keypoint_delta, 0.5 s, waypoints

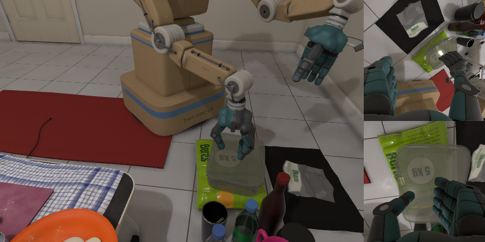R 192 601 696, 3 100 0, 96 -3 -28, 50, tips 0 -40 180, 43 36 183, 14 36 183, -14 36 183, -43 36 183. L 456 361 819, -33 94 -12, -61 -31 -73, 156, tips 0 97 180, 43 -93 183, 14 -93 183, -14 -93 183, -43 -93 183. Camera 788, 0 57 82, 100 0 0

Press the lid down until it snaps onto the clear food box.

R529512492496497501487502503t500500500i500500500m500500500r500500500l500500500 L500500500500500500500500500t500500500
